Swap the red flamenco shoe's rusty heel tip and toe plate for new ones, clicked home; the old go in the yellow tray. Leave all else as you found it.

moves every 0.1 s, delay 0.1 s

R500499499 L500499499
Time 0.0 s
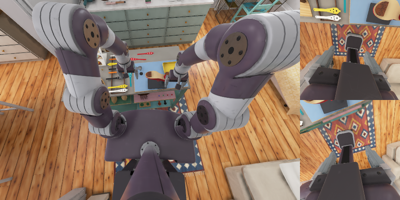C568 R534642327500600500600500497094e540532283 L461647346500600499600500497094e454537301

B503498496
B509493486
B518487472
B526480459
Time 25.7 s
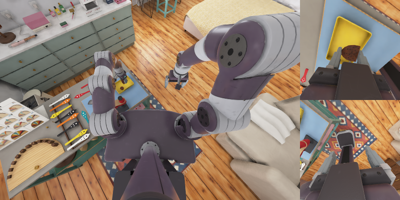C568 R535643327500600500600500497094e540532283 L432720384500600499578499437051e437604343

L503535505
L501526500501501500500
L500516499
L500510499501500500514
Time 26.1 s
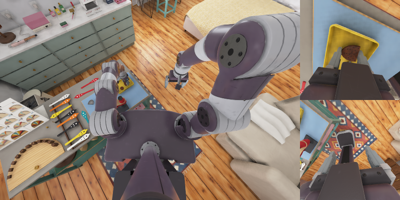C568 R535643327500600500600500497094e540532283 L433734386500600499575499434051e439622342

L500504499501500500512
hold
hold
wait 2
L500490498
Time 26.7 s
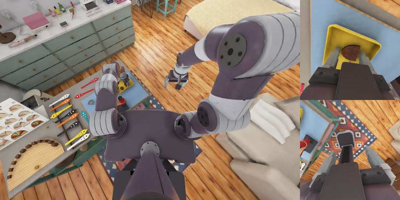C568 R535643327500600499600500497094e540532283 L433736386500600500575500434063e439625342

L499479498
L493470495500502500500
L485467489500505500516
L472478481499509500500
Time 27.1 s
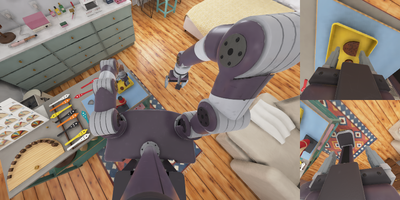C568 R534643327500600499600500497094e540532283 L431728385500600501574500433063e437616343

L460492474499512501500
L455499471499513501500
L454499471499513500500
L455499471500513500500
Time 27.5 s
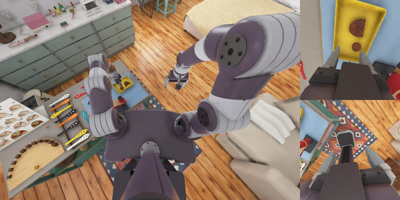C568 R535643327500600499600500497094e540532283 L416723376500600500562500422063e427606340

L455499471500513501500
L455499470499513501500
L456499471499513501500
L455499471500513501500
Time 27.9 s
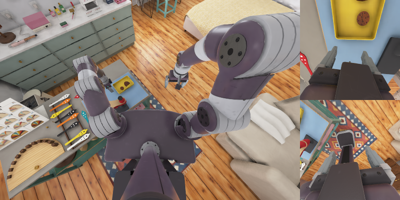C568 R535643327500600499600500497094e540532283 L396723364501600500545500411079e412604334

L455499471500513501500
L455499471500513501500
L455499471500514501500
L456499470499513501500
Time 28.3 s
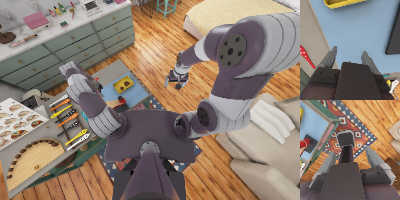C568 R535643327500600499600500497094e541532283 L377723352501600500527500404079e399605325

L456498470499513501500
L456499471500513501500
L459501474500512502500
L470509479500509501500
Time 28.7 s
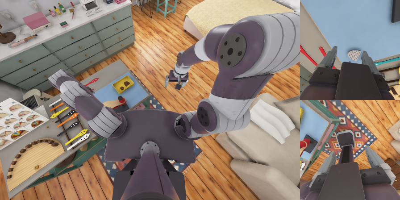C568 R535643327500600499600500497094e541532283 L357723340501600500507500400079e388608315

L481514487500506501500
L492514494
L498510498
L501506499
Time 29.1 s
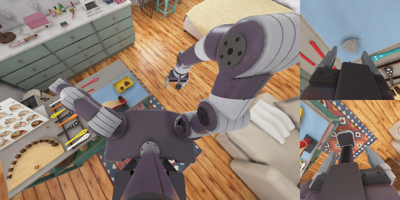C568 R535643327500600499600500497094e541532284 L348728334501600500497500400079e385617310

L501503499
hold
hold
hold
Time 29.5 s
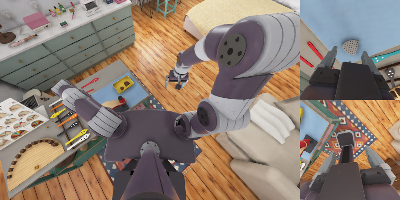C568 R535643327500600499600500497094e541532283 L348731334500600500497500400079e385619309

hold
hold
hold
L501498499
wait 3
L503504500500500500491
L505510500
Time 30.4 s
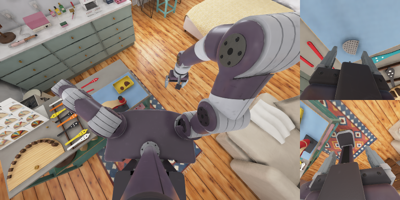C568 R535643327500600499600500497094e541532283 L348731334500600500497500400079e385619309

L505512499
L503510499
L503507499
L502503500
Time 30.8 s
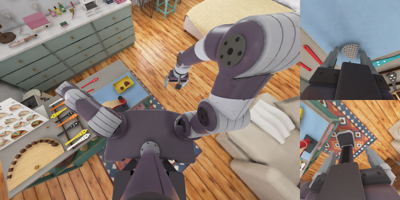C568 R535643327500600499600500497094e541532283 L350736334500600500497500400070e386624309

hold
L501499499
L501499499500499500460
L501499499500499500460
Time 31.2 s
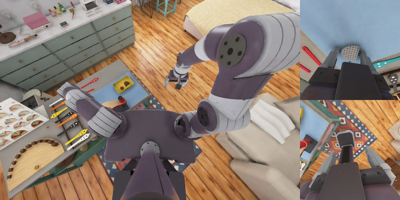C568 R535643327500600499600500497094e541532283 L350737334500600500497500400070e386625309

L501499499500500500460
L501499499500500500490
L501499499500500500490
L501499499500500500490
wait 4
L501488499
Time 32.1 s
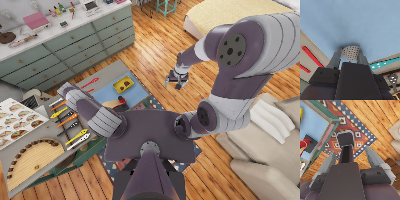C568 R535643327500600499600500497094e541532283 L350737334500600500498500400051e386625309

L501476499
L503462497500495500500
L508453495500488500500
L515451491500478500500
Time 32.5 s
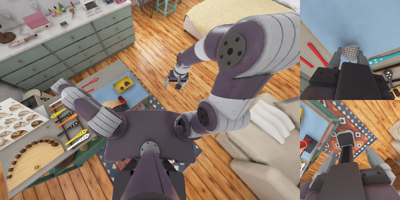C568 R535643327500600499600500497094e541532283 L351728334500600500501500400051e385614310

L521454487500469499500
L523456485500463498500
L524458485500461498500
L525460485499461499500
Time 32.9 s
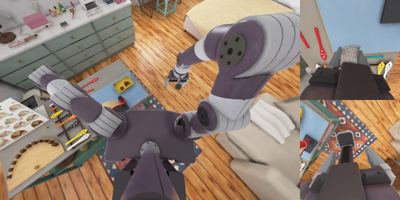C568 R535643327500600499600500497094e541532283 L358708329499600501543501410051e387590309

L526462484499462498500
L528466483500462498500
L530471482500461499500
Re500501500 L532476480500461499500e514470492
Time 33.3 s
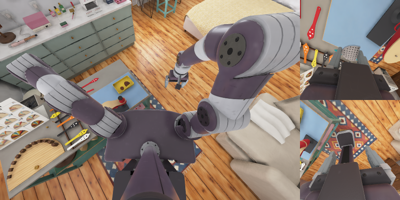C568 R535643327500600499600500497094e541532284 L369692323499600501586501448051e394571305

L534481479500461499500
L537489478500461499500
L540495476500462499500
L540500475500463499500
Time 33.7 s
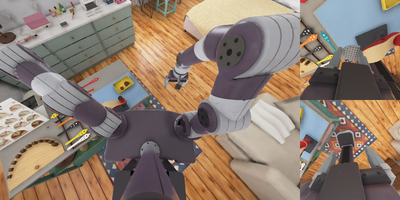C568 R535643327500600499600500497094e541533284 L383684314499600500600501505051e401560301

L537505477500466499500
L526512484500476499500
Re500501500 L514517492500488500500e490515510
L505514497500496500500
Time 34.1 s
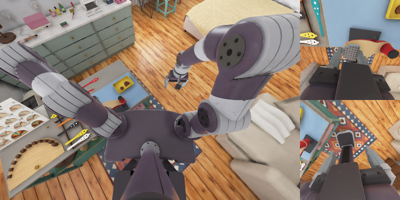C568 R534643327500600500600500497094e540533284 L398687305500600500586500552051e403560301

L501508499500499500500
hold
hold
hold
